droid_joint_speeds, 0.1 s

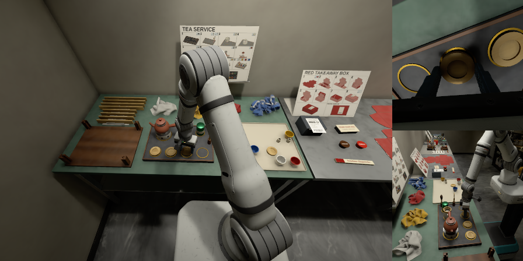R joints -27 45 115 0 20 43, 474 215 48, -1 0 -100, 27 96 0, 56. Torso joints 581. Base. Camera -1 152 806, 63 1 -78, 2 -100 0

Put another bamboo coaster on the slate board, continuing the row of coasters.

[0.01, 0.06, -0.03, 0.00, -0.04, 0.00, 0.58, 0.000, 0.000, 0.000, 0.00]
